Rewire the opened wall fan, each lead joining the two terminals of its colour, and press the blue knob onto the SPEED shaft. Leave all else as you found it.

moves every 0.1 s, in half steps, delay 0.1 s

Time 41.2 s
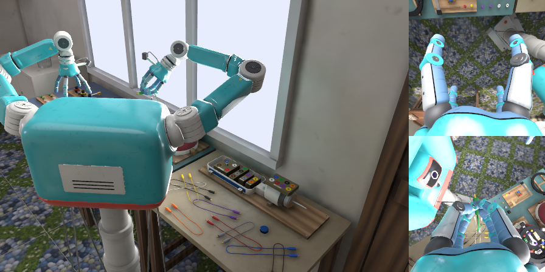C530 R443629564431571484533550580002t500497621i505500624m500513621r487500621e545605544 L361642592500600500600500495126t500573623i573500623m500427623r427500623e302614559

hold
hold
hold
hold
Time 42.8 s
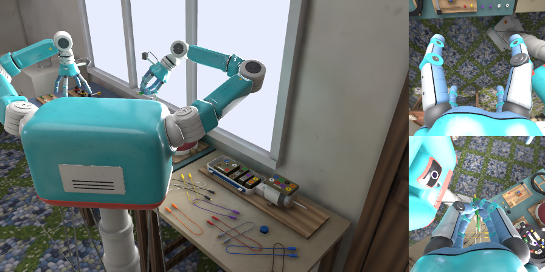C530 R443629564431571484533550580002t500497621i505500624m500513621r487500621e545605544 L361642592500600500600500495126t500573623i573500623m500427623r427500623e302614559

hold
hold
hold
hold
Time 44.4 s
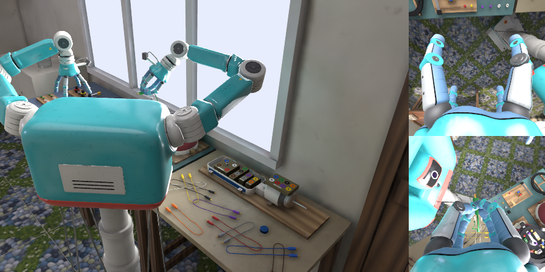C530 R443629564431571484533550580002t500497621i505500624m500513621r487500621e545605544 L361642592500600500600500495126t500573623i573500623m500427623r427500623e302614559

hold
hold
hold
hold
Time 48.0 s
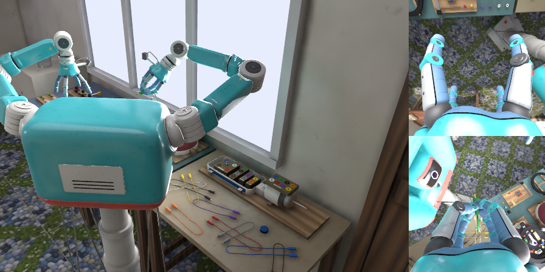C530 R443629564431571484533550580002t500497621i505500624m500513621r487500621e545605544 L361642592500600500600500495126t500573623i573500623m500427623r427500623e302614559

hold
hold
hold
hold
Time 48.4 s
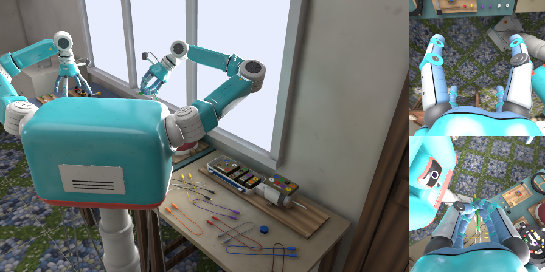C530 R443629564431571484533550580002t500497621i505500624m500513621r487500621e545605544 L361642592500600500600500495126t500573623i573500623m500427623r427500623e302614559

hold
hold
hold
hold
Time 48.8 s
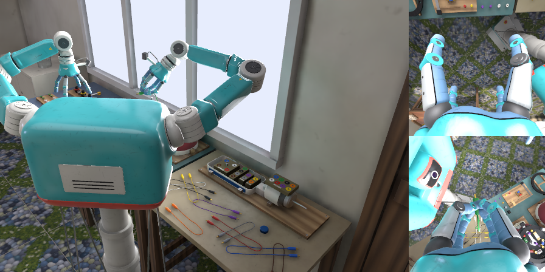C530 R443629564431571484533550580002t500497621i505500624m500513621r487500621e545605544 L361642592500600500600500495126t500573623i573500623m500427623r427500623e302614559

hold
hold
hold
hold
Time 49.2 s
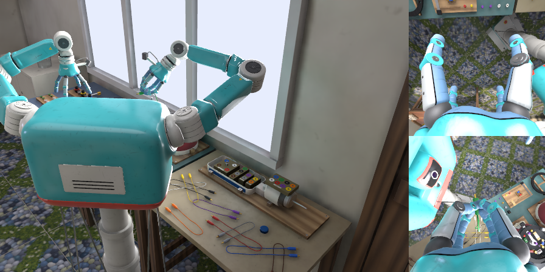C530 R443629564431571484533550580002t500497621i505500624m500513621r487500621e545605544 L361642592500600500600500495126t500573623i573500623m500427623r427500623e302614559

hold
hold
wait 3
R503496487
R508498475
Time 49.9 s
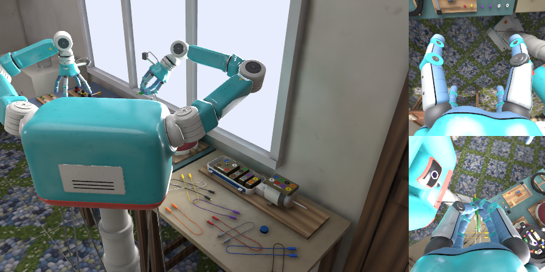C530 R443629563431571484533550580002t500497621i505500624m500513621r487500621e545605543 L361642592500600500600500495126t500573623i573500623m500427623r427500623e302614559

R512498471
R513498469
R512498471
R512498474
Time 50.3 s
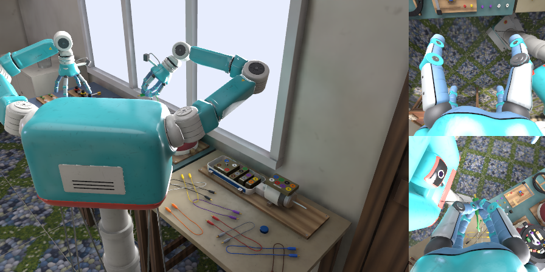C530 R446629558431571484533550580002t500497621i505500624m500513621r487500621e549605539 L361642592500600500600500495126t500573623i573500623m500427623r427500623e302614559

R511496475
R512502476
R511532478
R511564481e519518482
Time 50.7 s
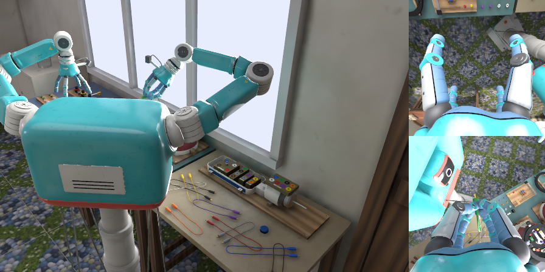C530 R448630553431571484533550580002t500497621i505500624m500513621r487500621e552606535 L361642592500600500600500495126t500573623i573500623m500427623r427500623e302614559

R513580482
R512580486
R505580494
R505576504
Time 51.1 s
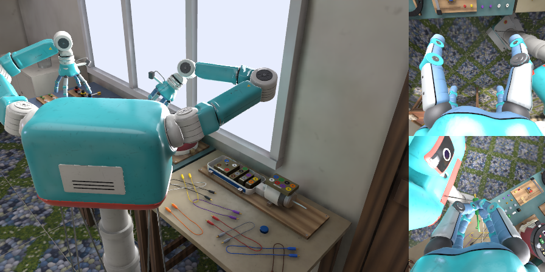C530 R451647550431571484533550580002t500497621i505500624m500513621r487500621e555612533 L361642592500600500600500495126t500573623i573500623m500427623r427500623e302614559

R513556509
R528536514
R553536522507500492500
R577548530513500485500
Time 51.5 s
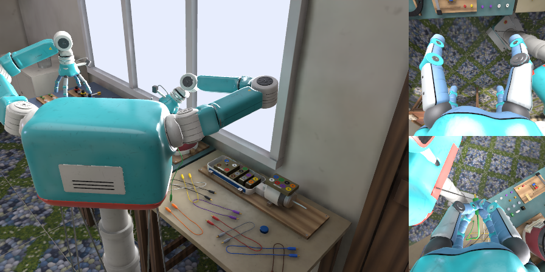C530 R455659553431571484533549581002t500497621i505500624m500513621r487500621e558617530 L361642592500600500600500495126t500573623i573500623m500427623r427500623e302614559

R590556533518500476500
R593560536522500471500
R593560536525498468500t500521483i464500465m500472478r529500477
R593560536526498464500t500524479i462500459m500468473r532500472e509490471
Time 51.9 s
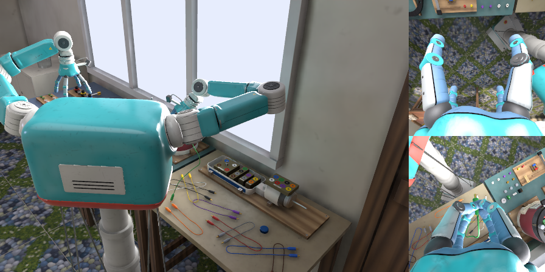C530 R475672560445583495540531586002t500497621i505500624m500513621r487500621e563617521 L361642592500600500600500495126t500573623i573500623m500427623r427500623e302614559

R593562536527498460500t500526476i460500453m500466468r535500468
R592560537528498458500t500527474i459500450m500464465r536500465
R593562536527496457500m500464466
R592560535527496457500
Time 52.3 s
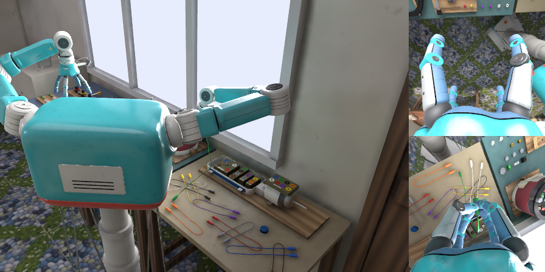C530 R495686569471595512542502591002t500497621i505500624m500513620r487500621e564617517 L361642592500600500600500495126t500573623i573500623m500427623r427500623e302614559

R592562535526496454500
R592562537525496453500
R591562539522496453500
R592564537521498455500
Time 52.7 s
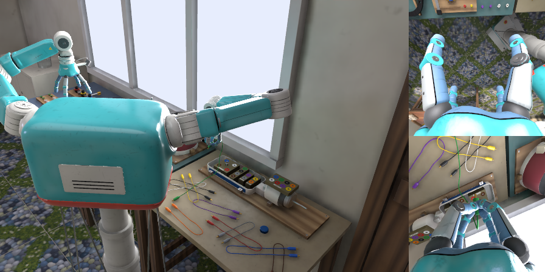C530 R516700577503596528535472590002t500497621i505500624m500513621r487500621e565622517 L361642592500600500600500495126t500573623i573500623m500427623r427500623e302614559

R593564536520498456500
R592564537517496459500
R591566539516498461500e492546522
R585570539513498464500e488546529
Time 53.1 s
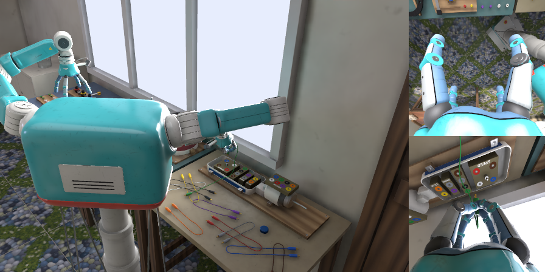C530 R537714585531586540521453585002t500497621i505500624m500513621r487500621e564632521 L361642592500600500600500495126t500573623i573500623m500427623r427500623e302614559

R571574540509498471500e485554529
R555570537507500480500e483558525
R538552530505500488500e484542521
R523530520
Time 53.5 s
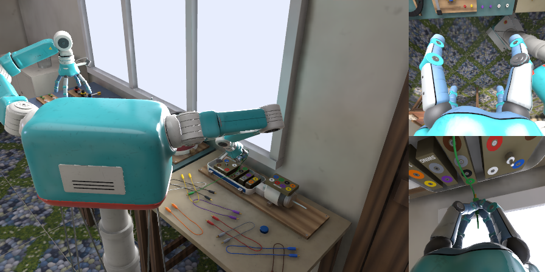C530 R551729593546576545511444582002t500497621i505500624m500513621r487500621e560642526 L361642592500600500600500495126t500573623i573500623m500427623r427500623e302614559

R512508510t500526477i461500455m500466469r534500469
Rt500521483i465500466m500472478r529500478
Rt500520485i466500468m500473480r527500480
hold
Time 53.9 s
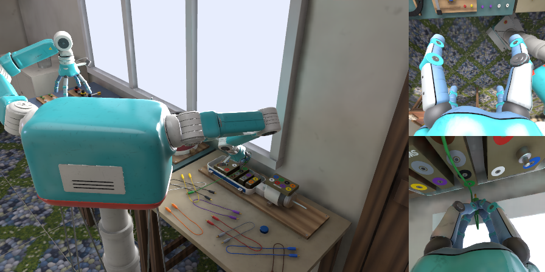C530 R554732596547575546510444582002t500497621i505500624m500513621r487500621e560643527 L361642592500600500600500495126t500573623i573500623m500427623r427500623e302614559

hold
hold
hold
hold
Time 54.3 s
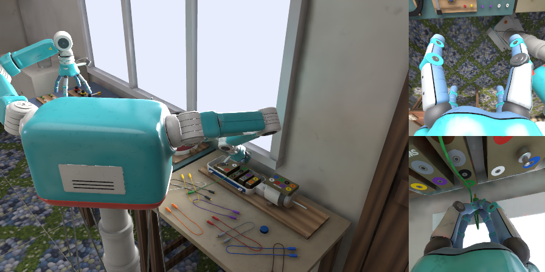C530 R554732596547575546510444582002t500497621i505500624m500513621r487500621e560643527 L361642592500600500600500495126t500573623i573500623m500427623r427500623e302614559

hold
hold
hold
hold
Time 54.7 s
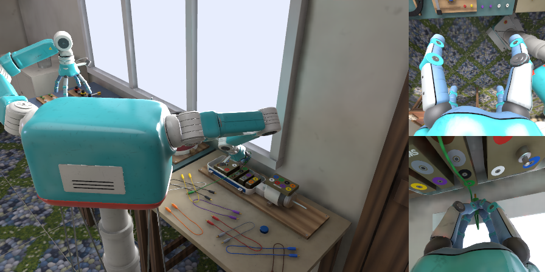C530 R554732596547575546510444582002t500497621i505500624m500513621r487500621e560643527 L361642592500600500600500495126t500573623i573500623m500427623r427500623e302614559

hold
hold
hold
hold
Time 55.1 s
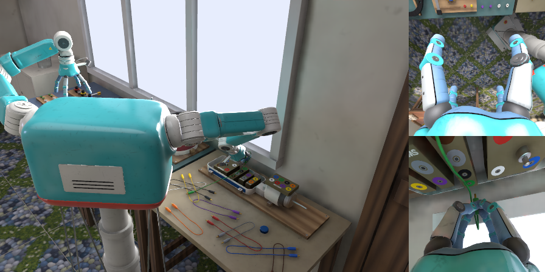C530 R554732596547575546510444582002t500497621i505500624m500513621r487500621e560643527 L361642592500600500600500495126t500573623i573500623m500427623r427500623e302614559

hold
hold
hold
hold
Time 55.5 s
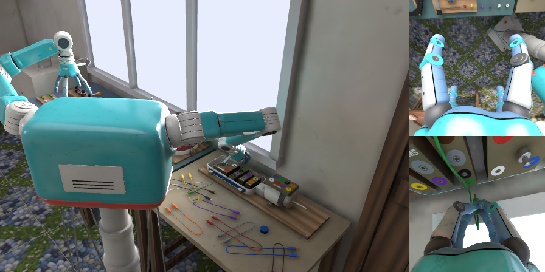C530 R554732596547575546510444582002t500497621i505500624m500513621r487500621e560643527 L361642592500600500600500495126t500573623i573500623m500427623r427500623e302614559

hold
hold
R500502494497496500500
R501508490493494499500
R502510489492494501500
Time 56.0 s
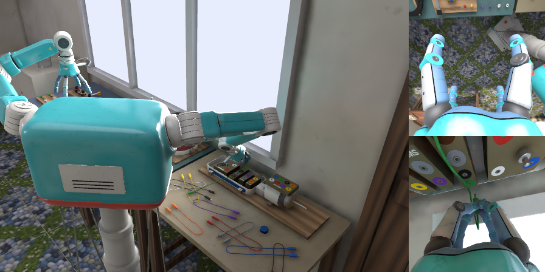C530 R554732595546576546508445583002t500497621i505500624m500513621r487500621e560643527 L361642592500600500600500495126t500573623i573500623m500427623r427500623e302614559

R502510491494494500500
R502514494
R500518497
R498516499
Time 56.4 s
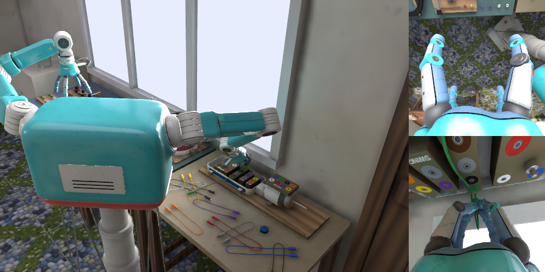C530 R554736594545578544506448585002t500497621i505500624m500513621r487500621e560645527 L361642592500600500600500495126t500573623i573500623m500427623r427500623e302614559

R500510500498500499500
R500508500
R500506497500500500500
R500506497t500523481i463500462m500470475r531500475
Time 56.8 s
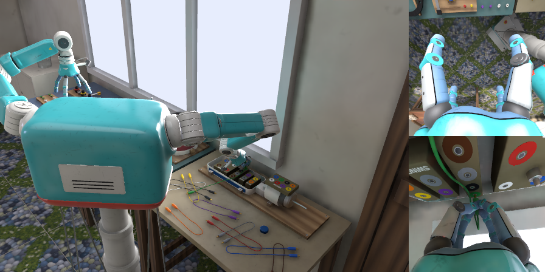C530 R554738594545578544505449586002t500497621i505500624m500513621r487500621e559646528 L361642592500600500600500495126t500573623i573500623m500427623r427500623e302614559

Rt500525477i461500456m500467470r534500470
Rt500527474i459500450m500464465r536500465
hold
hold
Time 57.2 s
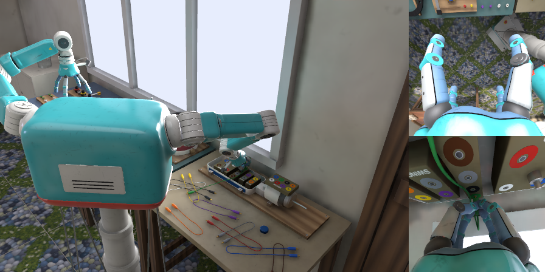C530 R554739594545578544505448585002t500497621i505500624m500513621r487500621e559647527 L361642592500600500600500495126t500573623i573500623m500427623r427500623e302614559

R500500500501500498500
R498502499
R498506499503502500500
R498510499
R500514500
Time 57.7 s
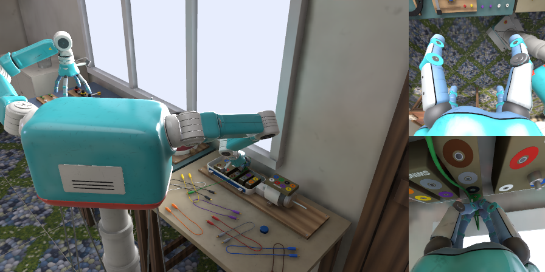C530 R554739594546576545506447585002t500497621i505500624m500513621r487500621e559648528 L361642592500600500600500495126t500573623i573500623m500427623r427500623e302614559

R500518500
R500520500i459500451
R498522499m500464466
R500524500
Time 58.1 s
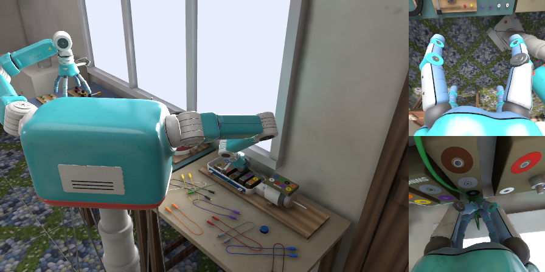C530 R554740594547576545505446584002t500497620i505500623m500513621r487500621e558649528 L361642591501600501600499495126t500573623i573500623m500427623r427500623e302614559

R501526498497498503500
R501526498
hold
hold
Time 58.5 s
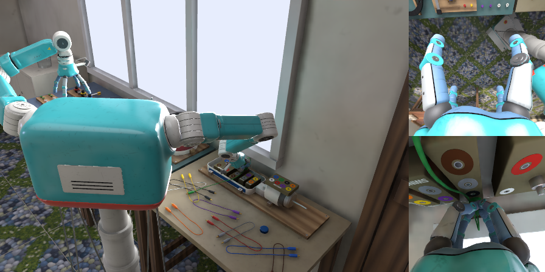C530 R554741594547575546505446584002t500497620i505500623m500513621r487500621e558649528 L360642591501600501600499495126t500573623i573500623m500427623r427500623e302614559

R500514500
R501502498
R501498498
R500494500
hold
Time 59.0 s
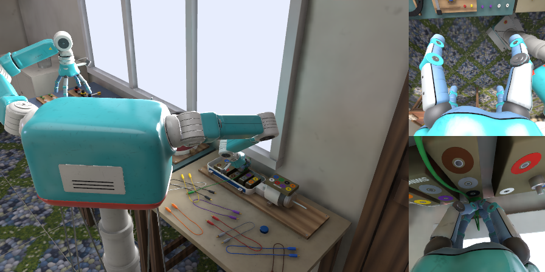C530 R554740594546577545505447585002t500497620i505500623m500513621r487500621e559648527 L361642592500600500600500495126t500573623i573500623m500427623r427500623e302614559

Rt500525478i461500456m500467470r534500470
Rt500517485i469500470m500473479r527500479
R500496500t500499498i492500491m500490495r511500495
Rt500486502i511500499m500504502r496500502
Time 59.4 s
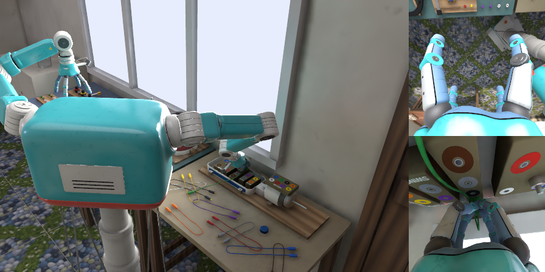C530 R554740594546577545505447585002t500497620i506500623m500513621r487500621e559648527 L361642592500600500600500495126t500573623i573500623m500427623r427500623e302614559

R500498497t500484503i513500500m500506503r494500503
Rm500507503r494500502
Rm500506502r495500502
Rm500503501r498500501
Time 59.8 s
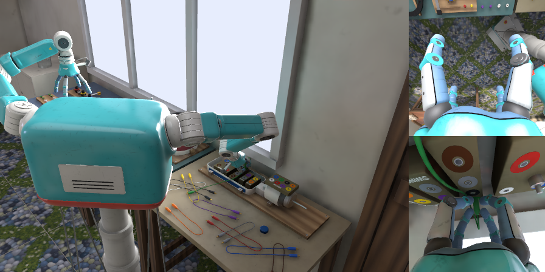C530 R554740594546577545505447585024t500482623i517500623m500519624r481500623e559648527 L361642592500600500600500495126t500573623i573500623m500427623r427500623e302614559

Rm500500499r501500500
Rt500499501m500499499r501500499
R500500497
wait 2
Rt500498501
hold
R494492495
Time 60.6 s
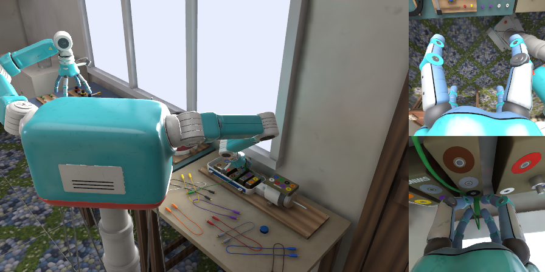C530 R554740594546577545505447585023t500483623i518500623m500519623r481500623e559648527 L361642592500600500600500495126t500573623i573500623m500427623r427500623e302614559

R488480487t500497501
R471468475498500506500e508472497
R448458463491500513500t500500499e512460492
R426460454482500527500
